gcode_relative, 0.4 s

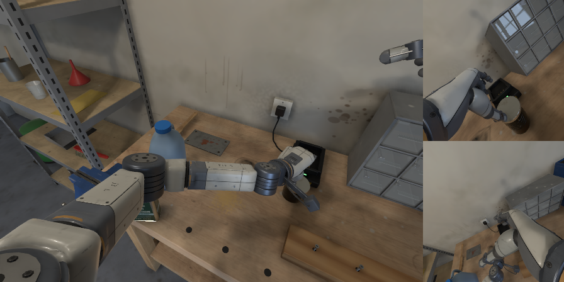R 463 -59 521, 36 78 -50, 86 -49 -14, 96, tips 15 -12 123, 21 106 124, 4 106 125, -13 107 122, -28 104 102. L 599 -17 125, 48 -19 -86, -80 30 -52, 59, tips 15 4 125, 15 -97 126, 6 -43 74, -9 -40 66, -21 -39 59. Camera 114 39 611, 66 35 -67, 47 -89 0

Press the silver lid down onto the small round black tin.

T2 G91 G1 X-0.3 Y0.5 Z2.5 A-0.3 B-2.4 C0.4 S59.7
